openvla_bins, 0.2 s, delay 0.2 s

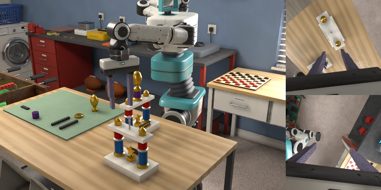R 280 -406 2231, 1 93 35, 40 -33 85, 128. L -77 30 1133, 2 94 34, -90 16 -40, 56. Base. Camera 1506, -1 -94 -35

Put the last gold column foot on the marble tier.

128 128 128 128 128 128 255 108 129 160 128 131 128 112 128 128 128
